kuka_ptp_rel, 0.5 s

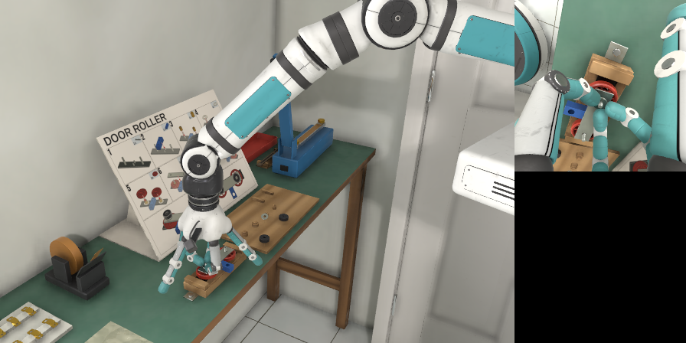R joints -45 68 67 0 45 61, 526 465 32, 0 0 -100, 96 -28 0, 12, tips 0 -14 133, 102 -33 139, 8 11 133, -9 12 133, -102 -34 139. Torso joints 770. Camera -153 959 665, 65 -61 -44, -68 -73 1

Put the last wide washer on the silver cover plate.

PTP_REL {A1 0.18, A2 -2.74, A3 3.26, A4 -0.12, A5 -2.03, A6 -0.10}
GRIP(22.8)
SET_thumb({thumb_x 0.0, thumb_y -8.0, thumb_z 0.1})
SET_index({index_x 5.6, index_y -1.8, index_z -4.9})
SET_middle({middle_x 4.2, middle_y 6.7, middle_z 0.1})
SET_ring({ring_x -3.4, ring_y 6.7, ring_z 0.2})
SET_little({little_x -6.5, little_y -2.6, little_z -5.6})
